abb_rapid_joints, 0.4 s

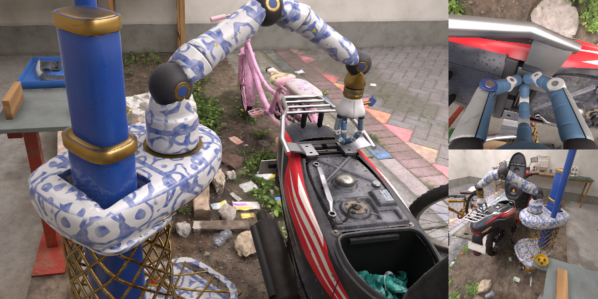R joints 10 56 -32 77 32 56 92, 550 -275 52, 0 0 -100, -78 -63 0, 5, tips 0 -11 145, 11 2 144, -7 7 144. Torso joints 476. Base. Camera -672 -775 705, 68 55 -49, 64 -76 3
MoveAbsJ [10.5,56.3,-32.2,76.6,32.2,56.5,92.2], vmax, fine, tool0;
g_MoveTo 5.0;
Set_thumb [0.0,-10.9,145.4];
Set_index [10.9,1.9,144.3];
Set_middle [-6.9,6.6,144.2];
Set_torso [476.2];
Set_base [0.0,0.0,0.0];

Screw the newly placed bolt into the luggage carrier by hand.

MoveAbsJ [7.5,58.9,-38.3,76.1,38.7,58.8,121.7], vmax, fine, tool0;
g_MoveTo 0.0;
Set_thumb [0.0,-7.0,143.5];
Set_index [4.1,2.4,142.1];
Set_middle [-4.2,2.3,141.9];
Set_base [-0.1,0.0,0.0];
